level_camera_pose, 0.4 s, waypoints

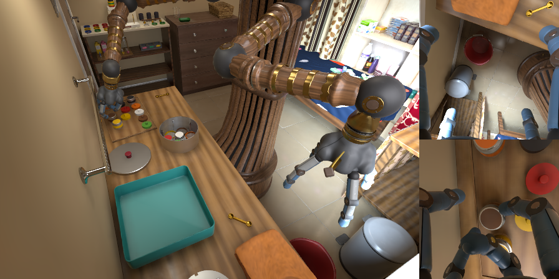R -535 731 1021, -31 95 11, 89 33 -32, 19, tips 0 -64 179, 35 0 178, 0 -26 113, -35 0 179. L 335 514 385, 0 100 0, -100 0 0, 195, tips 0 110 179, 110 0 179, 0 -110 179, -110 0 179. Base. Camera 798, 1 67 74, 100 -1 0
R366683505469595511589533468019t500500500i500500500m500500500r500500500 L584629346500600500400500500195t500500500i500500500m500500500r500500500 B500500500

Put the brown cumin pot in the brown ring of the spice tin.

R366687505470595511589532467019
